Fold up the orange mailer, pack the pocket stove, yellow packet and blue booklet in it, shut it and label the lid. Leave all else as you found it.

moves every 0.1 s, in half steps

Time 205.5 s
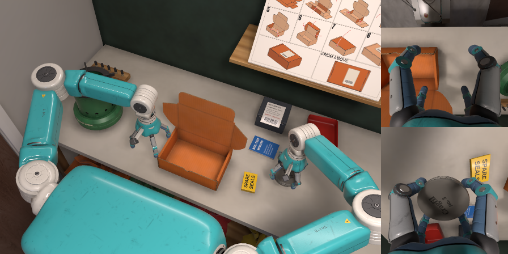C553 R583749383500600501472499596083t500449623i549500623m500545623r452500623e603677316 L466740410500600500406500465113t500563623i563500624m500437624r438500623e395683422

R402496474500496500500 L492496507m500503500r504500500
R401498485e484488534 L492496507t500497500i496500500m500503500r504500500
R402498501500498500500 L490498506t500497500m500503500r504500500
R403496520498496499500 L490498506t500497500i496500500m500503500r504500500
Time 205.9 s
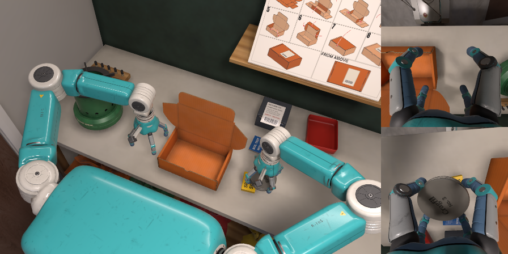C553 R561749380500600501470499595083t500449623i549500623m500545623r452500623e600675323 L465740412500600500406500465106t500560624i558500624m500440624r442500623e393682422

R406498535 L492498507t500497500i496500500m500503500r504500500
R410498544500498500500 L492498507t500497500m500504500r504500500
R411496547502496501500 L490498506t500497500i496500500r505500500
R411496547e438502573 L490496506t500497500i496500500m500504500
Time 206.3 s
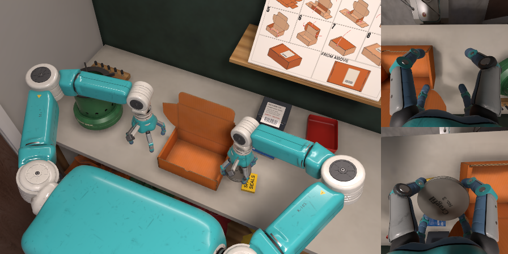C553 R541749390500600501468500595083t500449623i549500623m500545623r452500623e589677340 L463740413500600500406500465099t500556623i555500624m500444624r447500623e391683422

R413498546500498500500e433500568 L491496504t500497500i496500500m500504500r505500500
R417500548500498500500 L491498504t500497500i496500500m500504500r505500500
R424504548 L494498503t500497500i496500500m500504500r505500500
R435508544 Lt500497500i496500500m500504500r505500500
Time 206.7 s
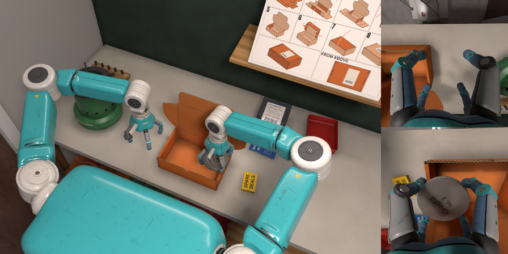C553 R523750401500600500466500594083t500449623i549500623m500545623r452500623e574678354 L461740415500600500406500465091t500553623i550500623m500448624r452500623e389683421

R453506532 Lt500496500i496500500m500504500r505500500
R478500515 Lt500496500i496500500m500504500r505500500
R495498502 Lt500496500i495500500m500504500r505500500
Lt500497500i495500500m500504500r505500500
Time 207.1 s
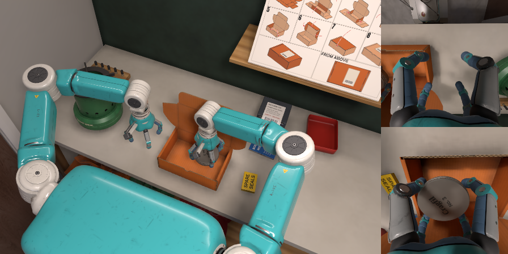C553 R517751405500600500467500594083t500449623i549500623m500545623r452500623e568680358 L461740415500600500406500465082t500548623i545500623m500453624r458500623e389683421

Lt500497500i495500500m500505500r505500500
Lt500496500i495500500r505500500
R501496498 Lt500496500i495500500m500505500r505500500
Lt500495500i495500500m500505500r505500500
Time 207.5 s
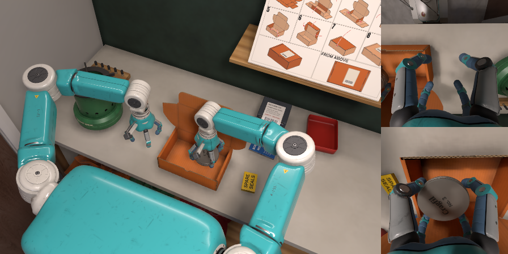C553 R517751405500600501466500594083t500449623i549500623m500545623r452500623e569680358 L461740415500600500406500465073t500544623i540500624m500457624r463500623e389683421

Lt500495500i495500500m500505500r505500500
Lt500495500i494500500m500505500r505500500
Lt500495500i494500500m500505500r505500500
Lt500495500i494500500m500506500r505500500
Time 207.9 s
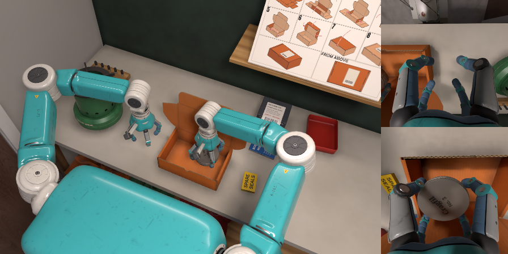C553 R517751405500600501466500594083t500449623i549500623m500545623r452500623e569680358 L461740415500600500406500465062t500538623i534500624m500463624r469500623e389683421

Lt500494500i494500500m500506500r506500500
Lt500494500i494500500m500506500r505500500
Lt500494500i494500500m500506500r506500500
Lt500494500i494500500m500506500r506500500
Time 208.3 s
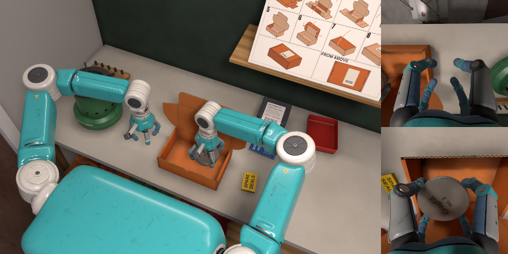C553 R517751405500600501466500594083t500449623i549500623m500545623r452500623e569680358 L461740415500600500406500465048t500531623i527500624m500470624r475500623e389683421

Lt500494500i494500500m500506500r506500500
Ri474499496r526499495 Lt500494500i494500500m500506500r506500500
Ri474499496r526499495 Lt500494500i494500500m500506500r506500500
Ri474499496r526499495 Lt500494500i494500500m500506500r506500500
